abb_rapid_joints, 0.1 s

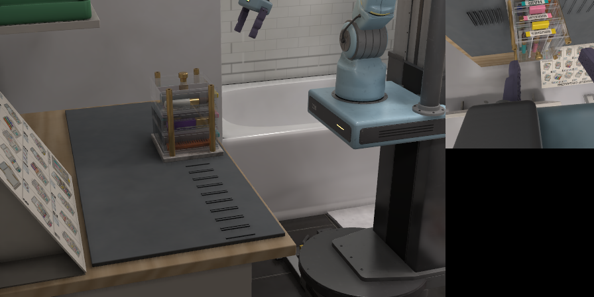R joints -90 30 -102 125 41 54 115, 464 80 296, 44 8 -89, -16 99 1, 72. Torso joints 506. Base. Camera 968 1672 665, -25 -89 -39, -96 28 -1
MoveAbsJ [-89.7,29.7,-101.8,125.1,41.1,53.9,115.0], vmax, fine, tool0;
g_MoveTo 71.6;
Set_torso [505.5];
Set_base [0.0,0.0,0.0];

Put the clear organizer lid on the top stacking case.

Stop;
